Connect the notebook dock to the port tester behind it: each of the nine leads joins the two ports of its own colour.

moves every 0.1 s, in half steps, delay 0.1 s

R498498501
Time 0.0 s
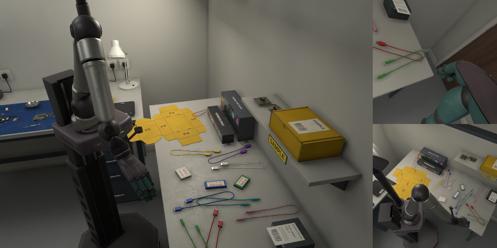C532 R455680429500600500575500434096t515488623i521606624m504606625r487607622l472604602e413555490

R498502501
R498512501e500514500
R497528499e500530500
R497546499e500546500
R496562501e507558495
R497568502e511562495
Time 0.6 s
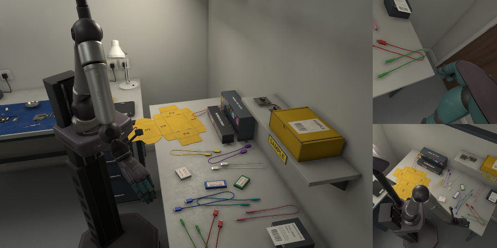C532 R455684429500600500575500434096t515488623i521606624m504606625r487607622l472604602e414559489

R497566502e509562496
R498560501e504560499
R497560499e502560499
R497558499e500560500
R497560499e502560499
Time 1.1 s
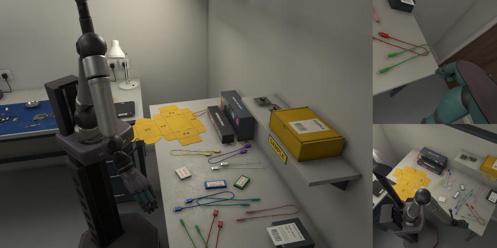C532 R455697429500600500575500434096t515488623i521606624m504606625r487607622l472604602e415571489

R498556501e498558501
R498556501e500558500
R498554501e498556501
R497554502e498556501
R497548502e492554503
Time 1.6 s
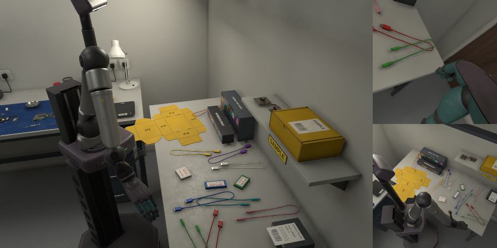C532 R455708429500600500575500434096t515488623i521606624m504606625r487607622l472604602e415582489

R497536502e486544507
hold
hold
hold
hold
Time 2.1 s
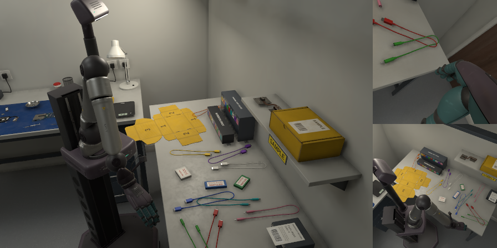C532 R455715429500600500575500434096t515488623i521606624m504606625r487607622l472604602e413590490

hold
B501501503
B503502511
B506504523
R500500500 B509505535
B512507545
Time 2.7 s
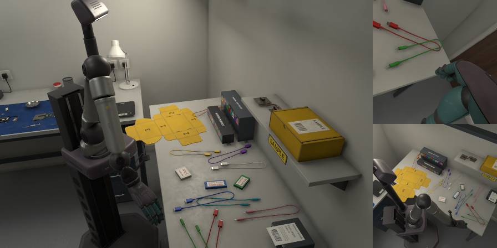C532 R460715432500600500578500437096t515488623i521606624m504606625r487607622l472604602e416590491

B515509554
B517511562
B518512569
B519513575
B521514580
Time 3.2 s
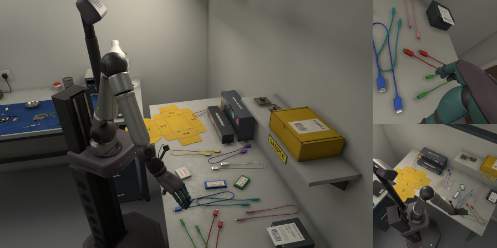C532 R486715450500600500589500455096t515488623i521606624m504606625r487607622l472604602e429590498

B522515583
B522515585
B521515585
B521515583
B521514579
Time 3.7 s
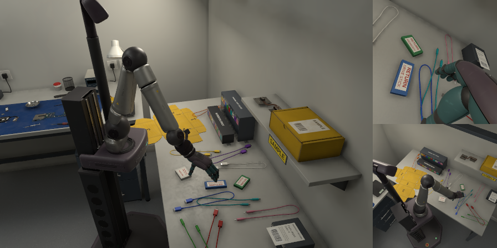C532 R515715485500600500599500483096t515488623i521606624m504606625r487607622l472604602e446590513

B520513575
B518512569
B516511562
B514509553
B511507544
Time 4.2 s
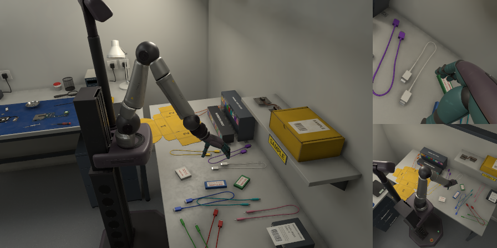C532 R530715519500600500600500508096t515488623i521606624m504606625r487607622l472604602e457590530

B509505534
B506504523
B503502511
hold
hold
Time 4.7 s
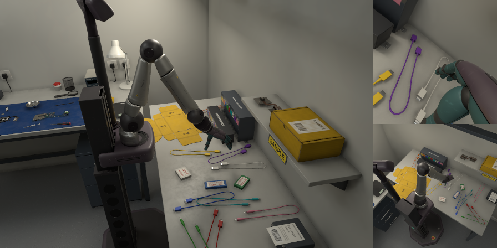C532 R533715532500600500599500517096t515488623i521606624m504606625r487607622l472604602e460590538

hold
hold
hold
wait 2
Ri499500500m500490500r500497501
Ri497500500m500466493r500476499l501488505
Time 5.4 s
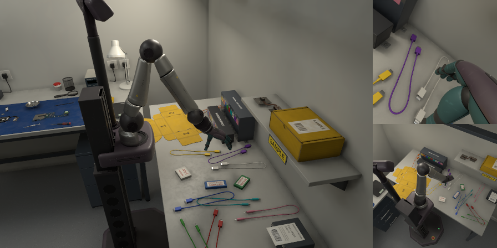C532 R533715532500600500599500517096t515488623i521606624m504606625r487607622l472604602e460590538

Ri495500500m501445471r501442481l504457504
Ri495500500m502451457r502440455l507437480
Rm502473462r503462450l506450456
Rm501492480l503478458
Rm501497492r501499489l500498476
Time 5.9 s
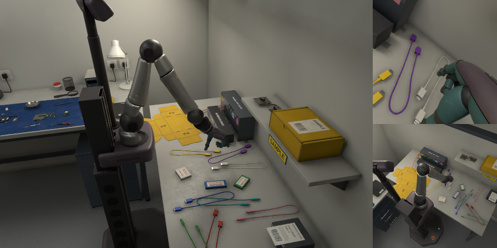C532 R533715532500600500599500517072t515488623i515605624m506544582r490540576l479537575e460590538

Rm500500494r500500498l500501494
Rt500501500r500501496l500501496
R496498505503504501500
R493498515503510501500t500502501i500498501r500500498
R490496531507518500500r500500499
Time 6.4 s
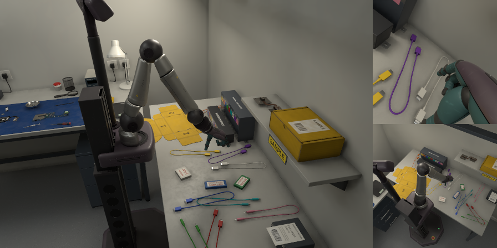C532 R533715532500600500599500516071t515489623i515605624m506544574r490540567l478539560e460590538

R486496546510528500500t500504501i500495501
R480496560513536501500
R475496570514542500500t500505501i500495501
R473494577516546499500t500506501i500495501r500500499
R473494581518548498500t500510502i500490502m500500497r500500497l501500498
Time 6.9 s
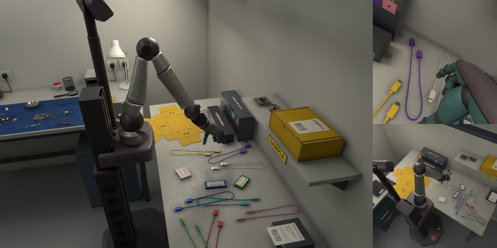C532 R530715543500600508600500495062t515494624i515599625m506544574r490540567l478539560e456589544

R473494581518550498500t500501500i500498500m500499500r500500499l501500500
R473494581518550495500t500504501i500496501m500500499r500500499l500500499
R473494581517550493500t500499499i500500499m500500502r500500501l500500501
R473494584517548493500r500500501
R473492584516548491500
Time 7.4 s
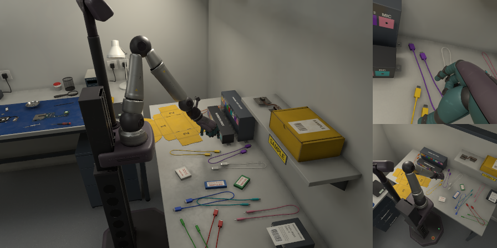C532 R526714559507598518593500462053t515500625i515592626m506543574r490540565l479539559e445592564

R473492584516548491500t500507499i500498499e393560612
R473492584515548490500t500503500i500496500e384574611
R471494585514548488500t500509500i500495500e382584603
R472494587515548487500t500504500i500494500e381594591
R471494585513548487500t500508500e383602580
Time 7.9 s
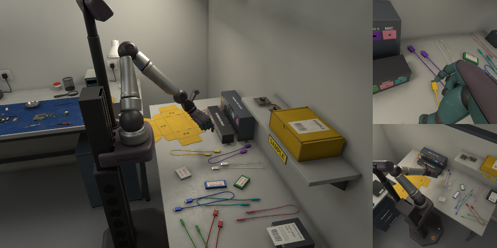C532 R521712576520595523575500434045t515506625i515588625m506544574r490540566l479539559e425604586

R471494585513548487500t500503500i500495500
R471494585511548485500t500503500i500495500
R471496585511548485500t500503500i500495500
R472496582509548484500i500495500
R474496576507544485500t500503500i500495500
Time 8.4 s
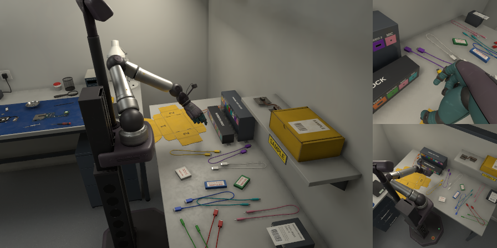C532 R516711593537590521550500413035t515512625i515580625m506544574r490540566l479539559e403625600

R478496566506538488500t500503500
R483498550503530491500t500504500
R489498534503520493500t500504500
R494500519i500496500m500500499
R497498507t500508499i500490499m500500497r500501498l500500498
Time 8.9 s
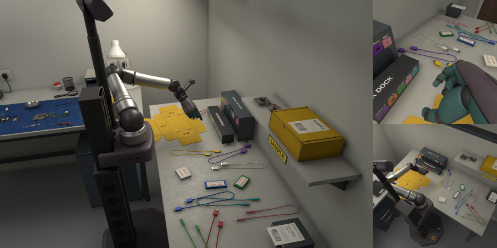C532 R513711604548587514529500404028t515517625i515576625m506544574r490540566l479539559e396640605

Rt500504499i500496499m500500499r500501500l501500500
Rt500499500i500503500m500500501r500500501l500500501
hold
hold
hold
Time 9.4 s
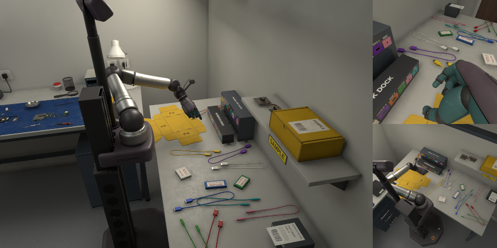C532 R513711604548587514528500404025t515519624i515574625m506543574r490540566l479539560e395641606

hold
hold
R499498496
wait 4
R502502499501500502500
R503510498502498506500
R506520498502494511500
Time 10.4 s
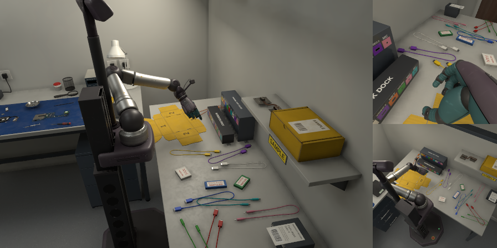C532 R513711604548587514528500404026t515518625i515575625m506543574r490540566l479539560e395641605

R509532499504488517500
R512542499508482522500e546464503
R513548501511476526500e560454500
R512552504513472530500e571446497
R511552509516468530500e583436489
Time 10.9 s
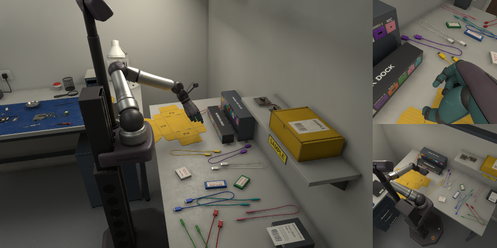C532 R514718605535591522537508408026t515518625i515575625m506543574r490540566l479539560e402636606

R512550514520462530500e594428482
R514542520524458525500e601422470
R515528526530458518500e605416459
R508514536538464513500e599414447
R488500550547478509500e577418440
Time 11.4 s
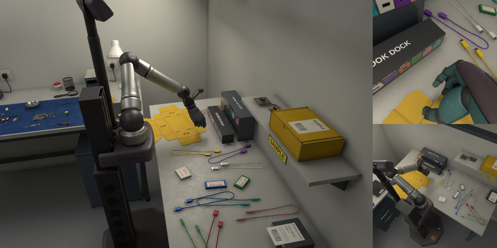C532 R516727609510591541556529423026t515518625i515575625m506543574r490540566l479539560e420622602

R468490559553498507500e550430439
R454482561556512508500e528440442
R456474552554524504500e517448447
R481468532547530494500e514456454
R524460500534536479500e514468464
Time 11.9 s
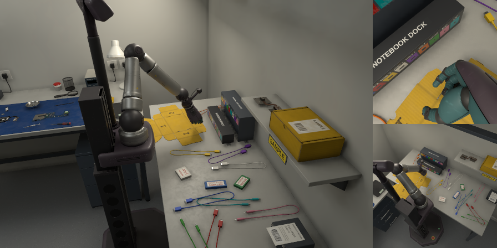C532 R510724622508571570554556437026t515518625i515575625m506543574r490540566l479539560e431608591

R564458459517542464500e516480474
R584460421499550460500e518488483
R580468390486556461500e516492489
R562474368477560470500e515494490
R540482356471560479500e514496493
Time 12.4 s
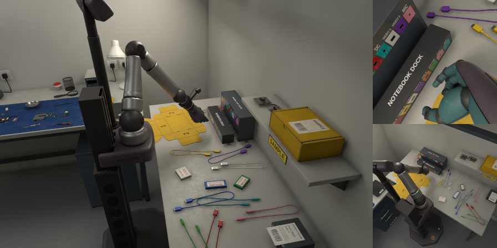C532 R524717611544561567546549426026t515518625i515575625m506543574r490540566l479539560e434603585

R518488349465560488500e513496494
R500494345458558495500e513500498
R485494348455556502500e514504503
R474496356457554508500e513506505
R465496371460548513500e513506508
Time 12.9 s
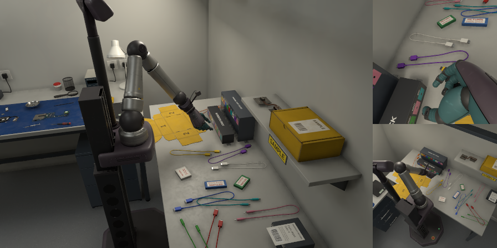C532 R527715581567569528515524404026t515518625i515575625m506543574r490540566l479539560e437603584

R459496390464542515500e510508508
R459496412471536515500e510506508
R464498433477528513500e507506507
R470498453484522511500e506504505
R480498470
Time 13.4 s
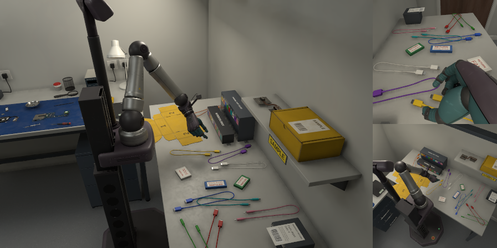C532 R520715561563577495488504401026t515518625i515575625m506543574r490540566l479539560e439604585

hold
hold
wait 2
R503510498t500503500i500498500
R507522500t500504500i500497500r500500499l500500499
R516542501t500510499i500492499m500500498r500500498l500500498
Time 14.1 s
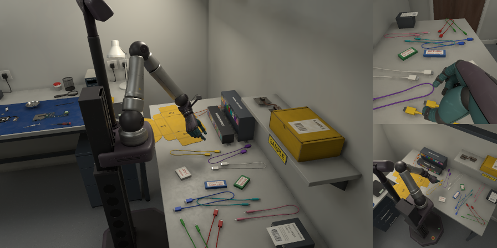C532 R518715558561579490484500401025t515519625i515574625m506543574r490540566l479539560e439604586

R521560502t500505500i500496500m500500501r499500500l501500500
R527572504t500504500i500496500m500500501r500500501
R528576502t500502500m500500501r500500501e557558541
R524564503t500508498i500492498m500500498r500500498l500500498e555546528
R517548500501500502500t500502500i500498500m500501500r500500499l499500500e548532513
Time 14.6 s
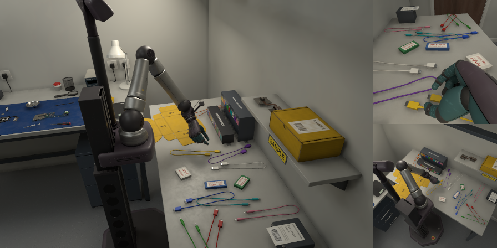C532 R523726559561579490484500401014t516526624i516568625m506543574r490540566l479539560e446613594

R509528499t500506499i500494499m500500499r500500498l500500499e529518507
Rt499496501i499503501m500500501r500500501l500500501
Rm500500501
hold
hold
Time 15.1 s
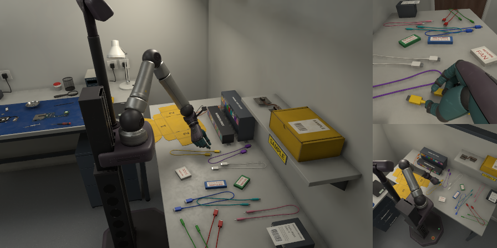C532 R525732559560579490484500401011t515529624i515566625m506543574r490540565l478539559e452617596

Rt500499500
hold
hold
R497498499
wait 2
R508504497
R520512494500496500500
R536522492500494500500
R544532489500490500500
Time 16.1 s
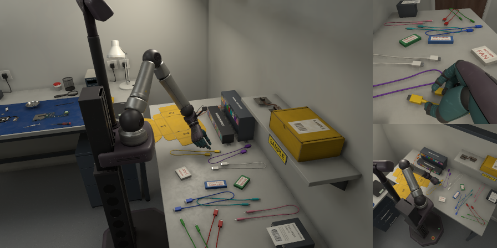C532 R526733559560579490484500401014t515527624i515567625m506544574r490540566l478539559e453618596

R538536491
R527536494
R513530494
R505522497502498499500
hold
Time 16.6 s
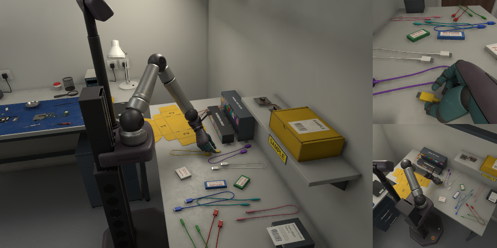C532 R533739558561579493488500401014t515527624i515567625m506544574r490540566l478539559e458625599

R499506498
hold
hold
Rt499504500i500496500
hold
Rt499505500i500496500
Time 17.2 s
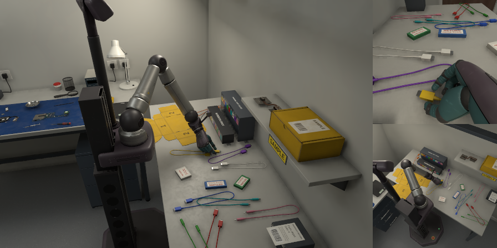C532 R533741558561579494489500401013t515527624i515566625m506544574r490540566l478539559e459626600

Rt499504500i500495500
Rt499504500
Rt499505500i500495500
Rt499501500i500498500
Rt499507498i501493498m500500499r500500499l501500499
